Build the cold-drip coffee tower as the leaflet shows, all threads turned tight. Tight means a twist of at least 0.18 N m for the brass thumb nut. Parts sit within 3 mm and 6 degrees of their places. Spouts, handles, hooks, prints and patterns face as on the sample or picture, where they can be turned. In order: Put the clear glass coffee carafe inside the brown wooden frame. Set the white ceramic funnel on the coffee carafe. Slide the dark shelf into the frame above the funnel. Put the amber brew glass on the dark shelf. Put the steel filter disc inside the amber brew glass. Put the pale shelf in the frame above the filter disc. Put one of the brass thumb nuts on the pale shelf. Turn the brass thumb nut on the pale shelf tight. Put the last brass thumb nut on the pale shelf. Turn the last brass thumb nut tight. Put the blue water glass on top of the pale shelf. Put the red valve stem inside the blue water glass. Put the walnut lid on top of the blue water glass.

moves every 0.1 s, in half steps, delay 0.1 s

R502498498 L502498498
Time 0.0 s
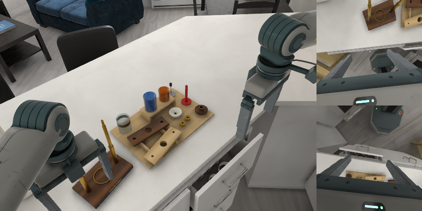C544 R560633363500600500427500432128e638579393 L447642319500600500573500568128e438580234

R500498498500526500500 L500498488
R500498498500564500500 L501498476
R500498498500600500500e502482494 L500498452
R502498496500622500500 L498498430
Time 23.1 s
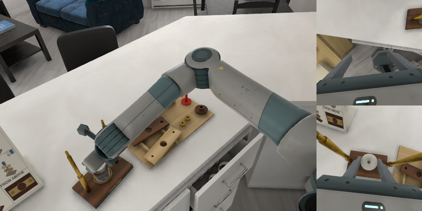C544 R434682367457585531559500581058e529609398 L409642271500600500553500585128e419583186

hold
hold
hold
R502498500500500500511
hold
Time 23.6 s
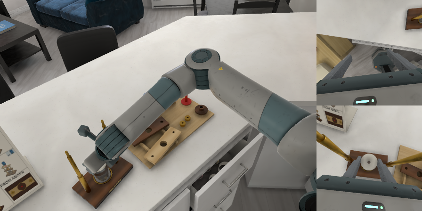C544 R435682367457585531559500581058e529610398 L409642271500600500553500585128e419583186

hold
hold
R506488498500498500500
R510470494498496498500
R529452479496486494500
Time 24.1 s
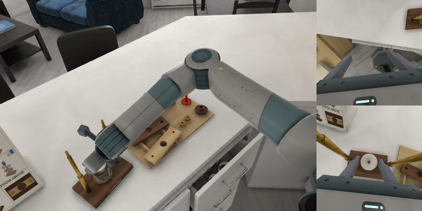C544 R435682367457585531558500581069e529609398 L408642271500600500553500585128e419583186

R553444458494474490500
R576452447492462486500e547460526
R590472447491456482500e557470530
R589490467491452480507e565480532
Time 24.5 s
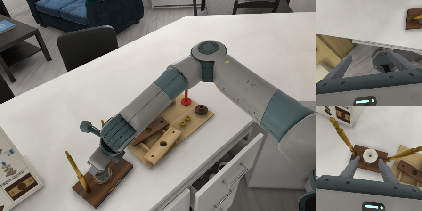C544 R444674360458588521544499590069e535603402 L409642271500600500553500585128e419582186

R582506495491450480500e571494532
R573514527493450478500e579498535
R564520552495450478500e577498531
R560524572495450478500
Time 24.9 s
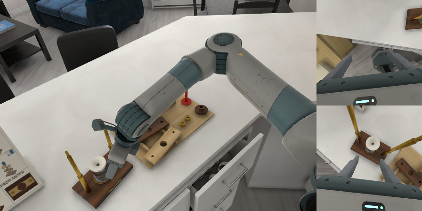C544 R454675360464593509522499597076e544602406 L409642271500600500553500585128e419582186

R555524586497450478500
R551526598499450478500
R548528608501450478500
R546530614503450478500
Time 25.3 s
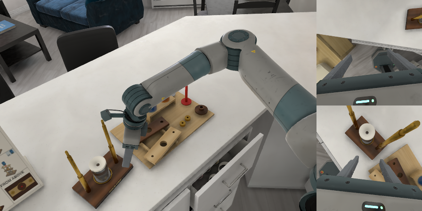C544 R463680376476597498492500600076e557603410 L409642271500600500553500585128e419583186

R544530620505450478500
R544532622505450480500e516510505
R544534624507450480500e506510502
R544536622509450480500e500512500
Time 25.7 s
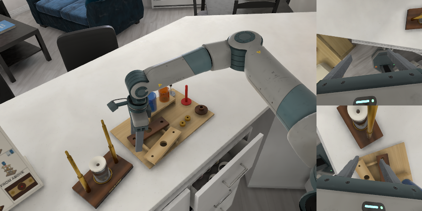C544 R470685395487599495467500594076e561605411 L409642271500600500553500585128e419582186

R544540620511452480500e490514498
R538538605511456484500e490512498
R531536585508466486500
R524530559506476490500
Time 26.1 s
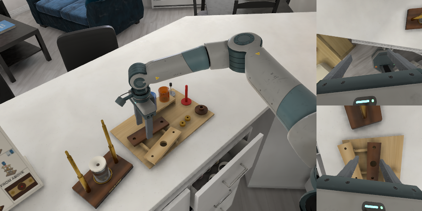C544 R475691412498600498445500584076e561607411 L409642271500600500553500585128e419582186

R517522535506484494500
R509514518
hold
R504502502
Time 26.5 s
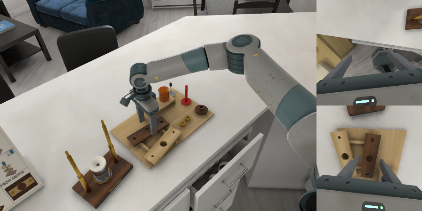C544 R477695416500600500439500580076e561608411 L409642271500600500553500585128e419582186

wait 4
R500498496
hold
hold
R500514496
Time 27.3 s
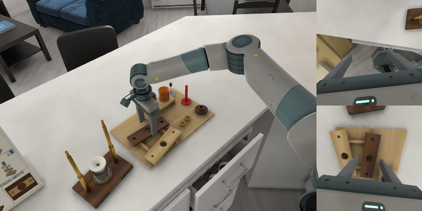C544 R477695416500600500439500580076e561608411 L409642271500600500553500585128e419582186

R500528496
R500538498
R500534498
R502524498
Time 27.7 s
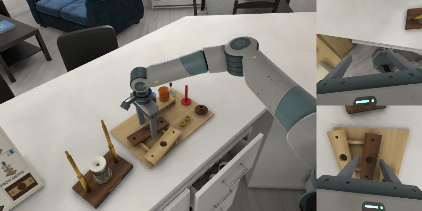C544 R477700416500600500439500580076e560610411 L409642271500600500553500585128e419582186

R502514498
R502506498
hold
hold
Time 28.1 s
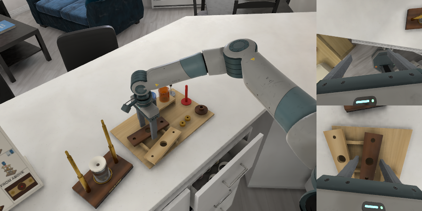C544 R477702416500600500439500580076e560611411 L409642271500600500553500585128e419582186

R502498498500500500473
hold
hold
hold
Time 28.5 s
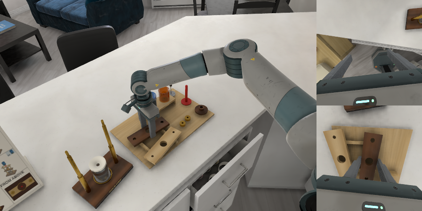C544 R477702416500600500439500580055e560611411 L409642271500600500553500585128e419582186

R502494500
R502478500500500500493
R502454498
R500416496
R500386494
R498362492
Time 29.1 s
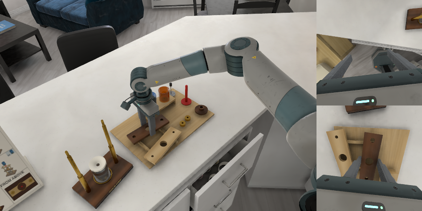C544 R477697416500600500439500580055e560609411 L409642271500600500553500585128e419582186

R496350490
R494346488500498500500e494432494
R493344484e488426490
R489346478500496500500
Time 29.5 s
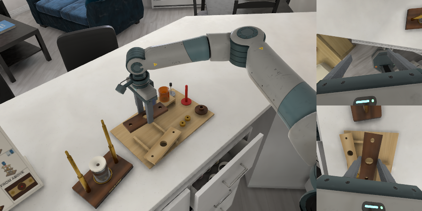C544 R476673415500600500439500579055e562597411 L409642271500600500553500585128e419582186

R485348467500496500500
R478352455500494500500
R468362441500492500500
R457382420500488498500
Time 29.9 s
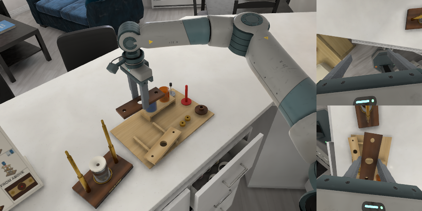C544 R474650410500600500437499578055e559586408 L409642271500600500553500585128e419583186

R445406400500484498500
R434436386500482500500e415458461
R428460375500482500500e411468457
R424482369500482500500e407480455
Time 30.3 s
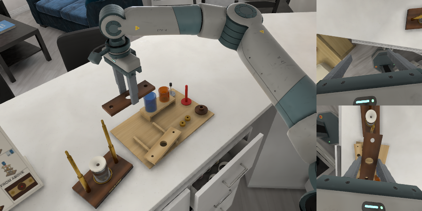C544 R466636398500600500432500573055e551581404 L409642271500600500553500585128e419582186

R425498367500480500500e404488451
R425510367498480500500
R428516373498482502500
R440518392498484502500
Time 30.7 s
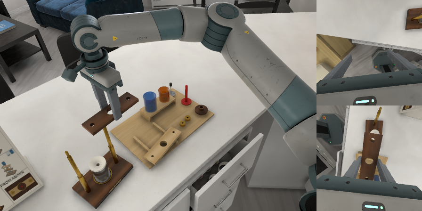C544 R454635378501600501425500566055e537577397 L409642271500600500553500585128e419582186

R451516412500488502500
R466512437500490500500
R478510455
hold
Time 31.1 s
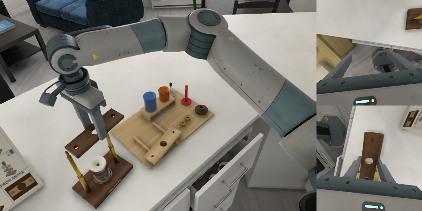C544 R445638363500600500420500560055e526578391 L408642271500600500553500585128e419582186

R496502488
hold
R502498498
hold
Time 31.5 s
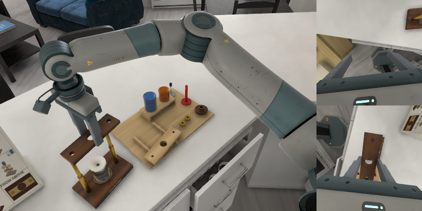C544 R443639360500600500419500559055e523578389 L409642271500600500553500585128e419582186

hold
R488500512
R471502523500498502500
R461502529
R461502529
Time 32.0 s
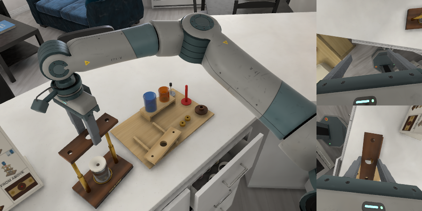C544 R440639362500600500419500559055e521579388 L409642271500600500553500585128e419582186

R471502521
R482502513
R494510508
R498518504
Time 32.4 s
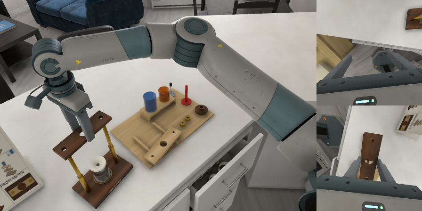C544 R435640365500600500419500559055e519580386 L408642271500600500553500585128e419582186

R502528502
R502532500
R504534500
R504536500
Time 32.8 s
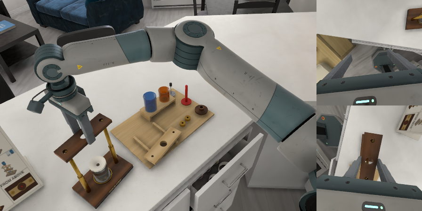C544 R435644365500600500419500558055e518582387 L408642271500600500553500585128e419582186

R504546500
R504556498e492528502
R504576500e492538504
R504610500e494556508
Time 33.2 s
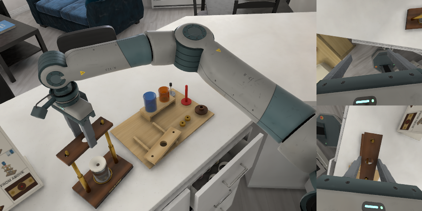C544 R435648365499600501419498558055e518584387 L409642270500600500553500585128e419582186

R504644500
R504652502
R502644504
R504624504
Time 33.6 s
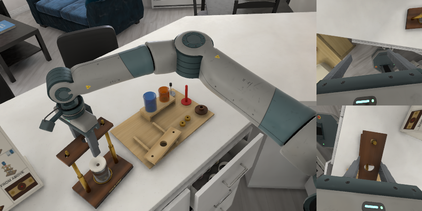C544 R435661365499600500419499559056e518590388 L409642270500600500553500585128e418583187

R506598502
R506576502
R506560502
hold
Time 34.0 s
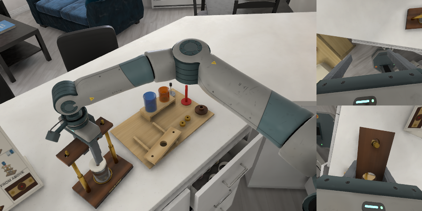C544 R435670365498600500419498559056e517596389 L409642270500600500553500585128e418583187

hold
R506534502
R506524500
R506514500
R506506498
R504502498
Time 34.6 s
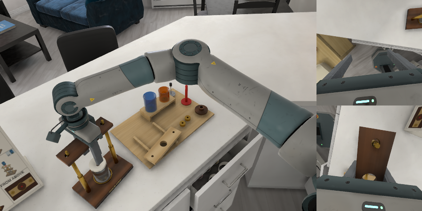C544 R435671365498600500419499559055e517597389 L409642270500600500553500585128e418583187

R504500498500500498515
hold
hold
hold
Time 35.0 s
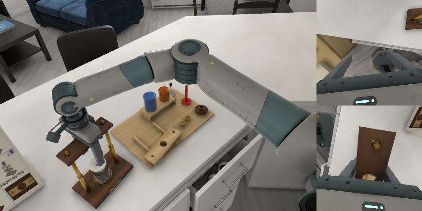C544 R435671365499600500419500559070e517596389 L408642271500600500553500585128e419582186

R506494500
R506480500
R504462502
R504434502
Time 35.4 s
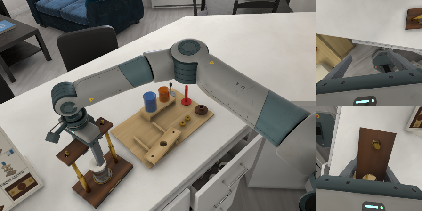C544 R435670365500600500419500559070e518595389 L409642270500600500553500585128e419582186

R504414502
R504402500
R504406500
R504422500
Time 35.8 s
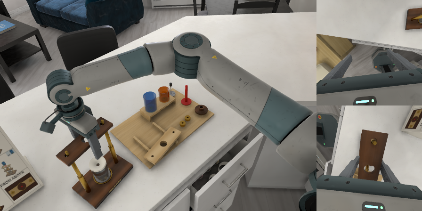C544 R435659365499600500419500559070e518590389 L408642271500600500553500585128e419582186

R504444500
R504464500
R504478500
hold
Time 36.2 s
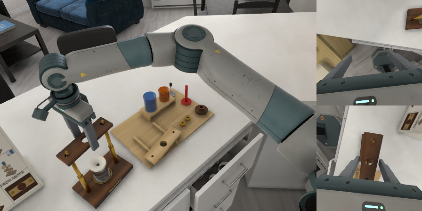C544 R435649365499600500419500559070e518585388 L408642271500600500553500585128e419582186

hold
hold
hold
hold
hold
